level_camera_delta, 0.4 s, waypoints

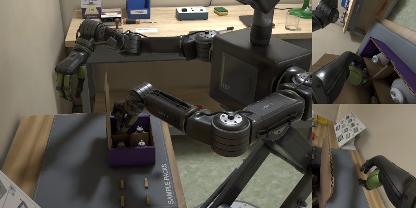R -261 558 1027, -4 97 -24, -57 -22 -79, 22, tips 15 28 124, 24 65 125, 6 65 125, -10 40 66, -22 40 59. L -116 694 1034, -42 91 -4, 10 0 -99, 20, tips 15 -28 124, 23 -64 125, 6 -63 125, -10 -43 56, -22 -42 51. Base. Camera 754, 0 50 87, 100 0 0

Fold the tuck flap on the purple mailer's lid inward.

R500500500500500500499t500500500m500500500r500500500l500500499 L501495500500500500502t500500500i500501500m500496501r500500500l500500500 B500500500
